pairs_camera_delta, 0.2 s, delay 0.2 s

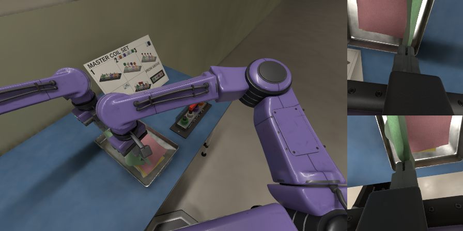R -127 122 480, 0 64 77, 59 -62 52, 2. L -274 44 550, 1 65 76, -59 62 -52, 2. Base. Head -12 50. Camera 605, 0 -64 -77

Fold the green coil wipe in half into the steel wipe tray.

R: position x=+3 y=+18 z=+21 rotation rx=-2.4 ry=-1.4 rz=+1.1 grip=-2 | L: position x=+4 y=+14 z=+22 rotation rx=-2.6 ry=-1.7 rz=+1.4 grip=-1 | base forward=+0 left=+0 turn_left=+0.0
